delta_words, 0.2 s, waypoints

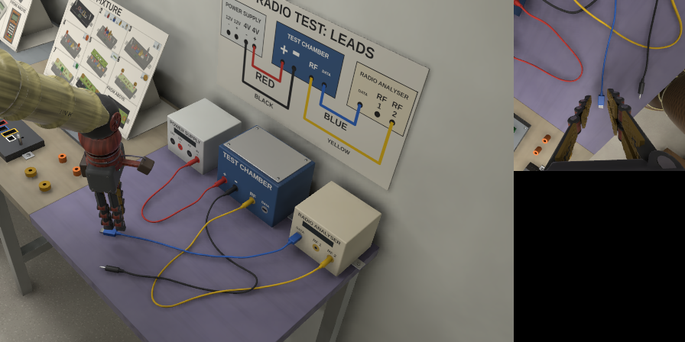R -225 851 804, 3 99 10, -6 10 -99, 34. Camera 918, 6 66 75, 100 -9 0

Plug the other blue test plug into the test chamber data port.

R left 15 down 7 tipnear 4 ccw 5 tipleft 1
